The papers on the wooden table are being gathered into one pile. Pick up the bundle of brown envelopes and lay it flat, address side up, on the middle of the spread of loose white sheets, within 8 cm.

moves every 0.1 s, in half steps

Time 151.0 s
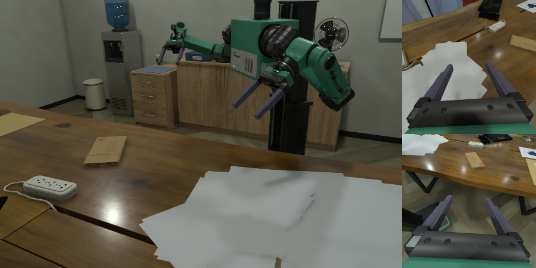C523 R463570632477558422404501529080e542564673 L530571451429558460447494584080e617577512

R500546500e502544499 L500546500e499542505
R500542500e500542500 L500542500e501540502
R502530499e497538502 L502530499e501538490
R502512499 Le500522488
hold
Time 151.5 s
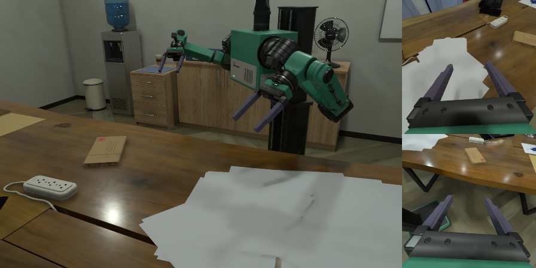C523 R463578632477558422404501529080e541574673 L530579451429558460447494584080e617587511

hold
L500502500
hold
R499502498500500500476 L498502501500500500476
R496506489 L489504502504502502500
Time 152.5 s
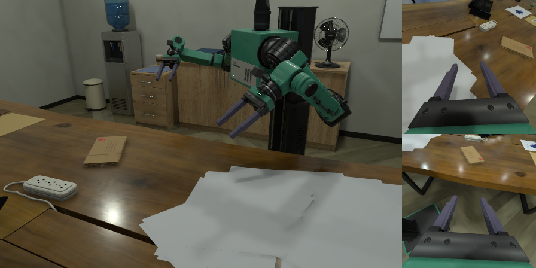C523 R457587618473558423406501534056e541575672 L514586455421556473453474585056e613589506

R464546413500510500500 L415534544527508519500
R462544414500512500500 L418532554528506521500
R462542414500512500500 L424532564526506522500
R463540411500510500500 L430532570526504522500
R462536409502510499500 L437528580526502522500
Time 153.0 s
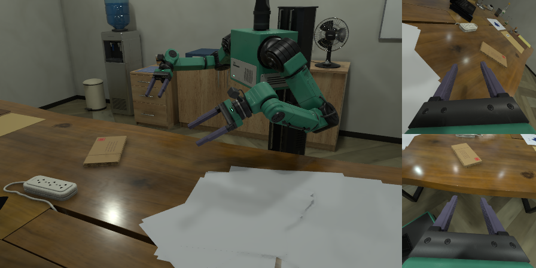C523 R446599593467559427409502542056e530573672 L492595472411544490465446576056e605596507

R461534412502510499500 L447526584524500521500
R463530420503512498500e429496476 L457522585521500520500
R465524423503512498500e437528458 L466518586521500520500
R466520416503510498500e438544441 L476514590521498520500
R464520410505510497500e437546426 L480512597523498519500
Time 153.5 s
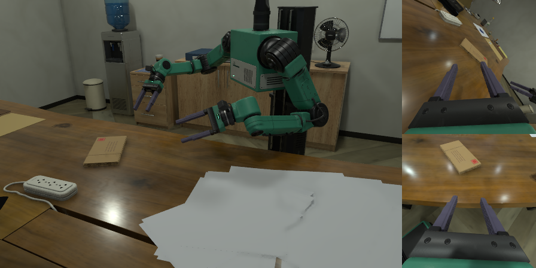C523 R436607570463563432414503551056e511576663 L481601496404528496476426563056e603600525

R461518405507512496500e437540414 L484510601524498518500
R461516405507514496500 L492510602523496517500
R463514404509514495500 L499506602523496517500
R466512402509514495500 L502500603525496516500
R468508401509514495500 L503504602526494513500
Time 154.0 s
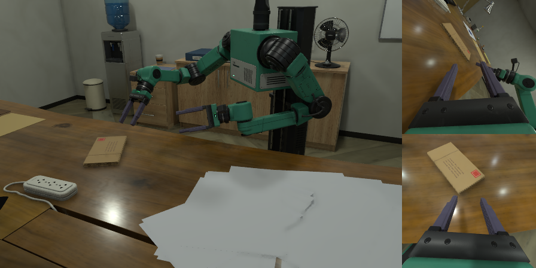C523 R425612543459570442421504561056e495583637 L479602524401514496486411543056e609593537

R469508402511514496500 L509512601525494511500e505512384
R469508402511514496500 L514526596527492510500e483520406
R469506402511516496500 L513530592529492514500e470522460
R475504413510514497500 L513538587529492514500e463524491
R480502426508512498500 L511550579530492513500e459526505
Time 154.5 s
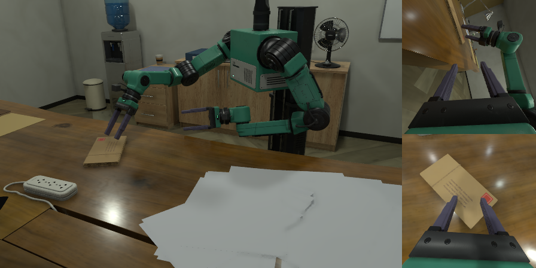C523 R417615518456577454429501570056e486575606 L482612549401505491494402518056e605598520

R486500443505510497500 L507556565528494512500
R492500463503508498500 L503554549524494509500
R498500480 L501544534517496506500
L500530521511498503500
L502516511
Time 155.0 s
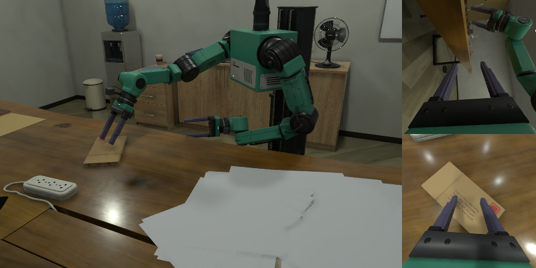C523 R415615511455579458432500573056e487567593 L483624560401499486501400501056e596603523

L502506503502500499500
L500500500502500499500
hold
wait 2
L503498501
R504496502
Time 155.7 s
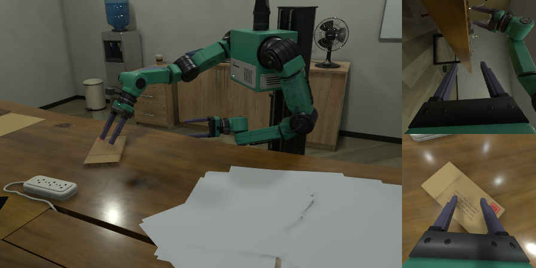C523 R415615511455579458432500573056e487568593 L483624560401500486500400500056e595603524

L503498501
hold
hold
R502506492
R501516486
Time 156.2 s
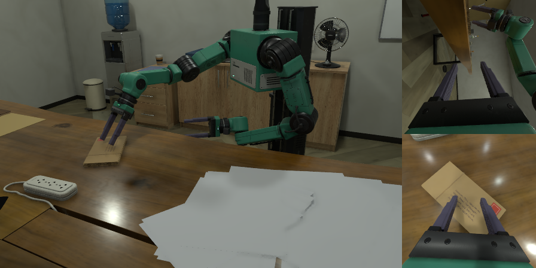C523 R415616510455579458432500573056e487567593 L483624560401500486500400500056e595603524

R500520488
R500520493
R502516499
R503518501
R503520501
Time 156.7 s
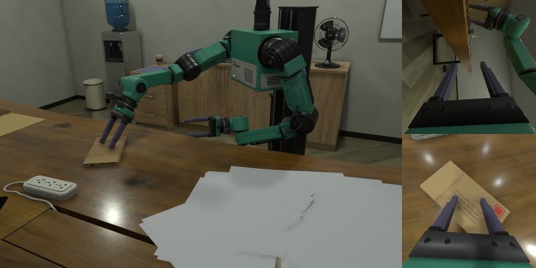C523 R415618508454578457432500573056e488566589 L483624560401500486500400500056e595603524

hold
hold
R510514506
R525512511502498496500e496524533 L497498495
R547510521502496496500 L494496494
R565510529502494496500 L495494496
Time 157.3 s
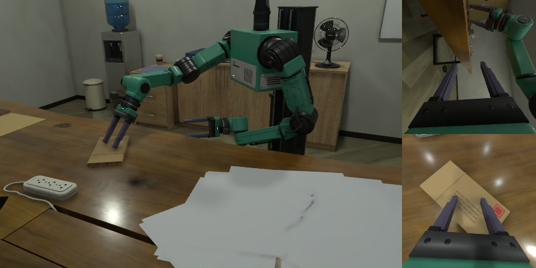C523 R419618510454578457431500572056e487571596 L482624559401500486500400500056e595603524

R576510535502492496500 L494494494
R578512536502492496500 L493494492
R580512535502492496500 L491494492
R582512534502492496500 L488494491
R582512534503492494500 L485494490
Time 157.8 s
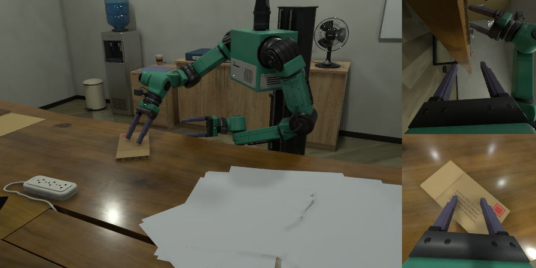C523 R439618519457577453426500567056e489580615 L480622557401500486500400500056e594603523

R580512535503492494500 L485494490
R580512535502492496500 L483496491
R582512534502492496500 L484496493
R582512534504492495500 L489498497
R582512534504492495500 L492498498
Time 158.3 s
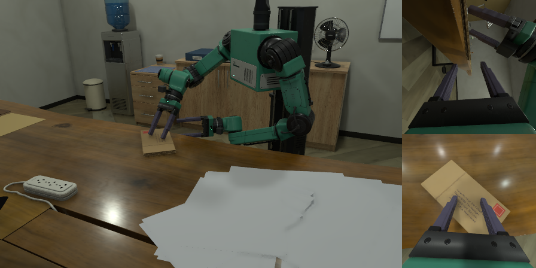C523 R460618527460577450422500562056e492584628 L475621555401500486500400500056e592604523

R579512533504492495500 L492498498
R571512531504492495500 L495500499
R555512524 L497500499
R537512516504496495500
R522510510 L500500500
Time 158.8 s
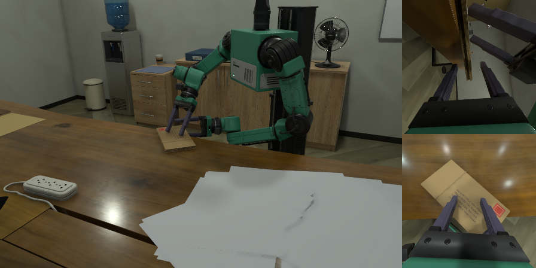C523 R474618534464578449418500558056e495584636 L474621555401500486500400500056e591605523

hold
R506510503502500496500
hold
L502498499500500500460
R506502503 L502498499500500500460
R505490504 L502500499500500500460
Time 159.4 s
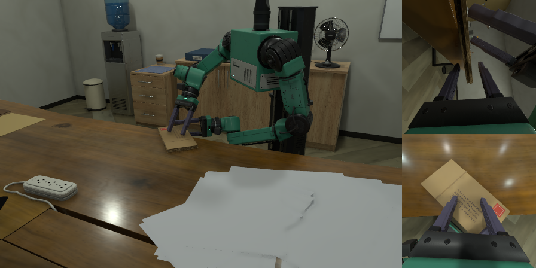C523 R475618534465579449418500557056e495584636 L474621554401500486500400500029e591605523

R498468508499502498500 L500500500500500500460
R488450516498504501500 L501498502500500500484
R474450536498508501500 L503498501
R460452551496512505500
R449456564494514506500
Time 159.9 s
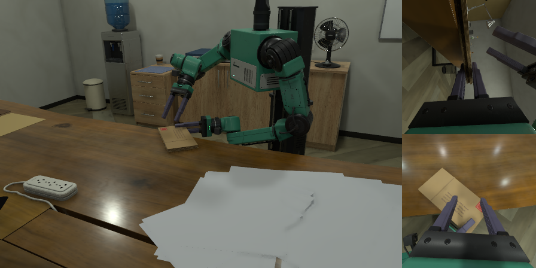C523 R468606543459576450422500563056e494579642 L474621554401500486500400500014e591605523

R443460570494516506500 L503498501
R441462571494516506500 L503490501
R441462571492516507500 L502478499
R447462568492516507500 L502458496
R453466562495514507500 L504446491501498502500e522492518
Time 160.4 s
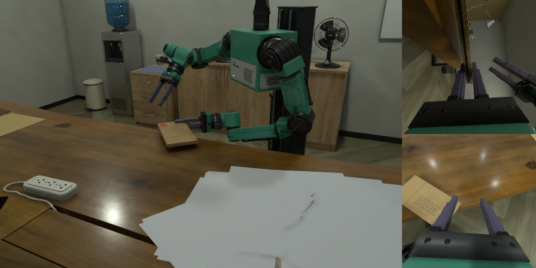C523 R452596563448570452433501574056e500568659 L474615554401501486499400499014e593604524

R463476544498510504500 L508442474501494502500
R478484526499506503500 L513442454503492501500
R491492512499504503500 L517454430507490500500
R499496503 L523468411510486501500
L526474397510482501500
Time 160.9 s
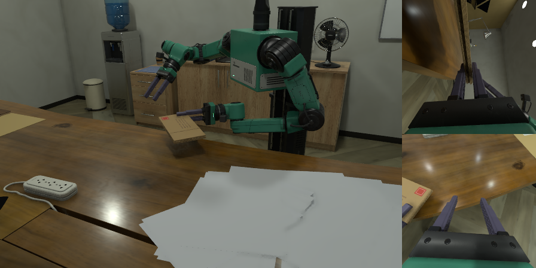C523 R448593568445569453436501577056e503564664 L478603537403502478499400493014e602600524

L528476392510482501500
L528480392509480499500e533478486
L528482392509480499500e529478497
L527482390509478499500e524482502
L524482389510476497500e517488509
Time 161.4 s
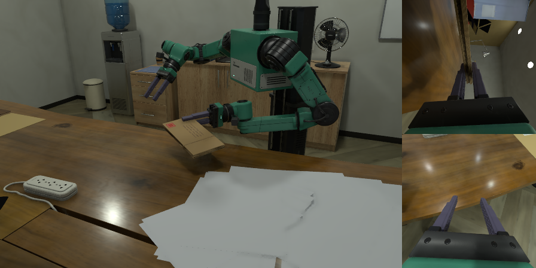C523 R448593568445569453436501577056e503564664 L485598507408506461500401484014e611594520

L526484388510476497500e511492515
L528488389508476498500
L528494389508476498500
L528498389508474498500
L531502390507472496500
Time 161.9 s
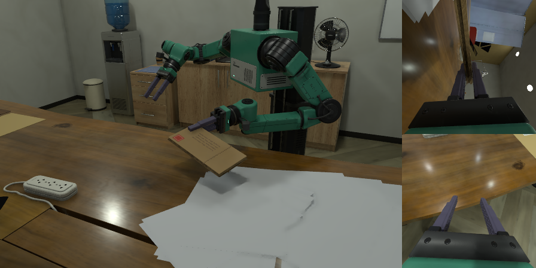C523 R448593568445569453436501577056e503564664 L492596477418512444502403476014e612593521

L536506390507472496500
L538506390506472494500
L544504392506470494500e488506468
L549504393508468493500e487504466
L553504396507466492500
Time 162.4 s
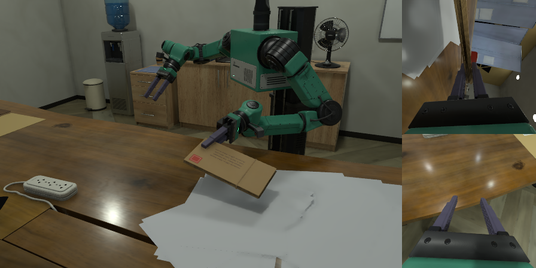C523 R448593568445569453436501577056e503564664 L503597448436520426505405470014e610594515

L558504400508466491500
L562504402508466491500
L565504408509464488500
L569506412509464488500
L574510416511464487500e482500464
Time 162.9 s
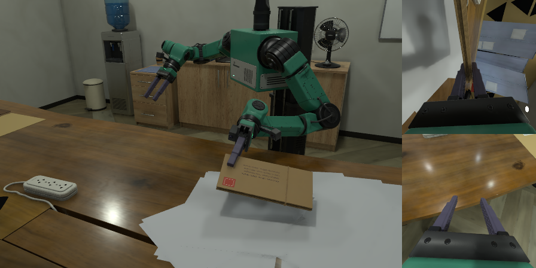C523 R448593568445569453436501577056e503563664 L520599422464532412506407463014e605596507

L577514421511464487500
L577518426511464487500
L575522429510466485500
L564528443509472488500
L551532457507478492500
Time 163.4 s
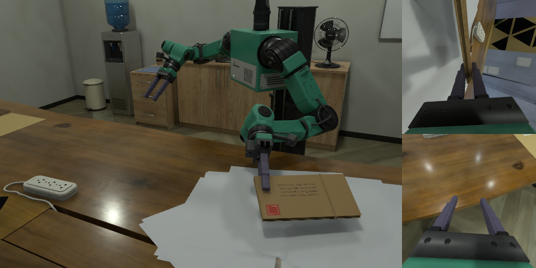C523 R448593568445569453436501577056e503563664 L538605404493543410507410456014e600596499

L535532473504486495500
L520530486502492496500
L510522497
L503514501
L501506502
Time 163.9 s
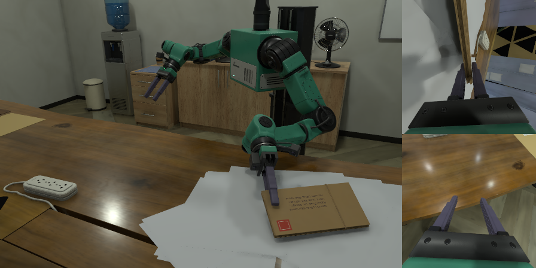C523 R448593568445569453436501577056e503563664 L541612401499545411507411455014e599596499

hold
hold
L502500503497500499504
L502502503496500498511
L502504503
L500502504498500497519
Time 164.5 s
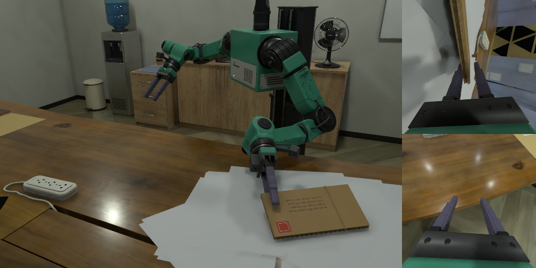C523 R448593568445569453436501577056e503563664 L541612402500543410506410457025e599597499

L500500507501502495500
L501496509505502493512
L502494511510502494500
L502494515511500496505
L501496522514500496500
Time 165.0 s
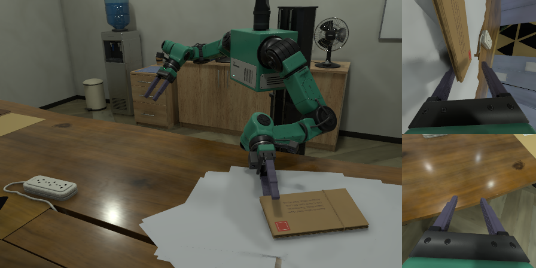C523 R448593568445569453436501577056e503563664 L541612404501549413501413451061e599596498

L500498528518500499503
L499496535516500500500e502498496
L501490541516500500500
L501468546514500501500
L501446546512500500500
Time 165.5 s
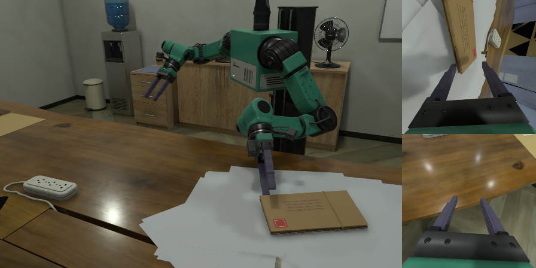C523 R448593568445569453436501577056e503564664 L541609414501561421501421439064e599596498

L501422541
L500406532504500500500
L502418524
L503440517
L502466508500498500500
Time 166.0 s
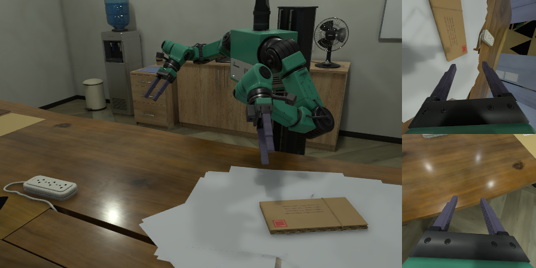C523 R448593568445569453436501577056e503564664 L541589422500564423500423436064e594595492

hold
hold
hold
hold
hold
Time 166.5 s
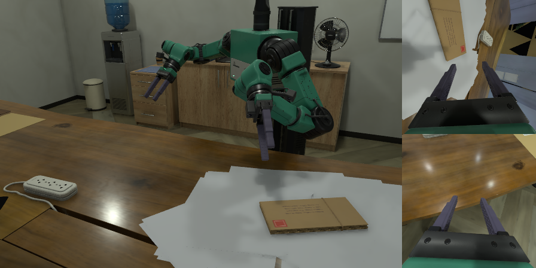C523 R448593568445569453436501577056e503564664 L541588422501564423501423436064e593595491

hold
hold
hold
hold
hold
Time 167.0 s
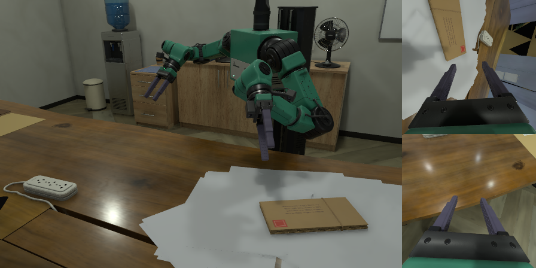C523 R448593568445569453436501577056e503564664 L541588422501564423501423436064e593595491

done
